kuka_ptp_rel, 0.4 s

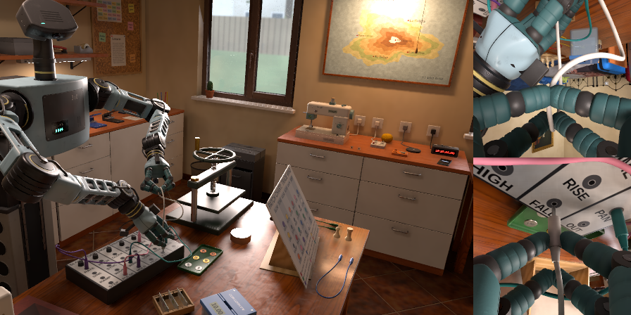R joints 69 34 -111 106 16 -47 -10, 483 -26 864, 57 33 -75, -49 87 2, 5, tips 18 -8 130, 19 13 130, -19 5 130, -19 -5 130. L joints 57 56 -86 126 -143 25 119, 441 10 1007, 44 -74 -50, 86 51 0, 0, tips 19 3 110, 19 -7 110, -19 -6 129, -19 7 129. Torso joints 777. Base. Camera 943 -1064 1509, -22 93 -30, 97 25 6

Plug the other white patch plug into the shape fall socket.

R: PTP_REL {A1 -0.90, A2 -0.45, A3 -0.01, A4 -1.24, A5 -0.78, A6 0.63, A7 0.23}
R: GRIP(0.0)
L: PTP_REL {A1 -1.31, A2 -0.47, A3 0.17, A4 -0.88, A5 -1.04, A6 -0.55, A7 -0.08}
